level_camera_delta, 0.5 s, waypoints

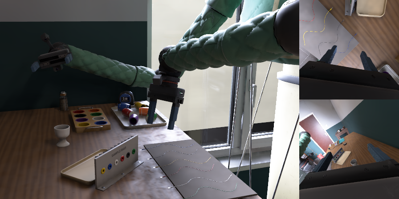R -347 187 1171, 10 7 -99, -97 23 -8, 110. L 37 350 1020, -18 96 -21, -76 0 65, 74. Camera 431, 0 26 97, 100 -1 0

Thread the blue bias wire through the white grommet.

R500500499500500500500 L495547493520497484434
